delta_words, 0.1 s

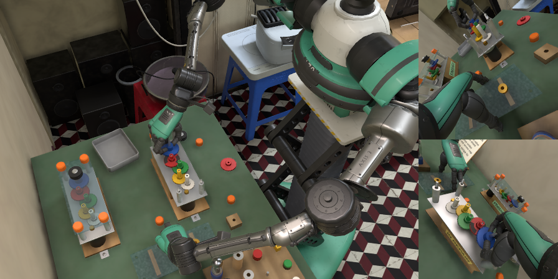R -122 978 768, 0 100 -1, -70 0 -71, 8, tips 18 30 106, 18 62 108, 6 43 72, -10 40 64, -21 39 57. L -81 1064 487, 1 100 1, 42 0 -91, 96, tips 15 12 123, 24 -105 124, 6 -106 125, -10 -40 66, -21 -39 60. Base. Camera 1085, 0 77 63, 100 0 0

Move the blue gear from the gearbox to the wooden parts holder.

R right 1 up 24 near 1 ccw 2 close 8t500506498i501494497m500500497r500500497l501500499 L right 0t500500500i500500500m500500500r500500500l500500500 B500500500
